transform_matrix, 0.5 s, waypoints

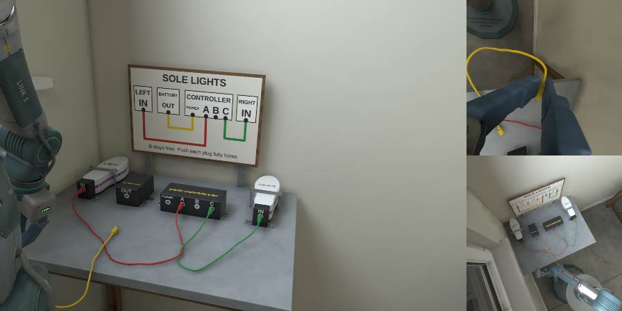R 339 214 95, 10 34 -93, 29 89 36, 9. Base. Camera -212 -285 521, 94 9 -34, 12 -99 6
matrix: -0.953 0.286 0.101 0.339 0.303 0.890 0.340 0.214 0.007 0.355 -0.935 0.095; gripper: 0.009
base: 0.000 0.000 0.000

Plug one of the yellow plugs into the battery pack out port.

matrix: -0.983 0.173 0.065 0.511 0.185 0.918 0.350 0.163 0.001 0.356 -0.934 0.079; gripper: 0.000
